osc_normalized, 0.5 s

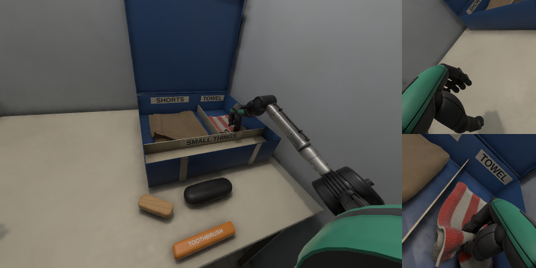R 621 -511 45, 6 0 -100, 99 -12 6, 6, tips 8 28 124, 21 46 124, 4 50 127, -13 49 123, -28 87 110. L 492 227 133, 11 -6 -99, -82 56 -13, 62, tips 15 -8 124, 21 -85 126, 4 -86 125, -13 -86 122, -28 -88 109. Base. Head -30 24. Camera 196 -46 434, 66 -46 -60, -48 -87 13

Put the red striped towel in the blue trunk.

[0.020, -0.004, -0.025, 0.006, 0.018, 0.001, 1.00, 0.000, 0.000, 0.000, 0.000, 0.000, 0.000, 0.000, 0.000, 0.000, 0.000, 0.000, 0.000, 0.000, 0.000, 0.000, 0.000, 0.000, 0.000, 0.000, 0.000, 0.000, -0.30, 0.000, 0.000, 0.000, 0.000, 0.000, 0.000, 0.000, 0.000, 0.000, 0.000, 0.000, 0.000, 0.000, 0.000, 0.000, 0.000, 0.000, 0.000, 0.000, 0.000]
